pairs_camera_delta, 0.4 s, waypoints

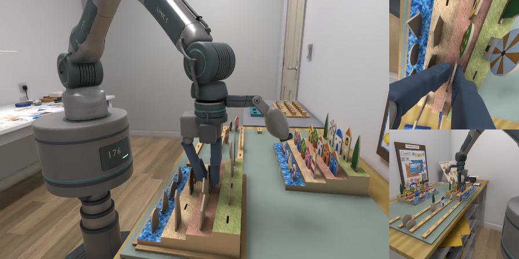R 37 109 533, 3 96 29, 98 3 -21, 7. Base. Camera 335, -3 -96 -29

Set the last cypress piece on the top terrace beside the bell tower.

position x=-2 y=-57 z=-17 rotation rx=+0.1 ry=-0.6 rz=+0.1 grip=+9 | base forward=+0 left=+0 turn_left=+0.0
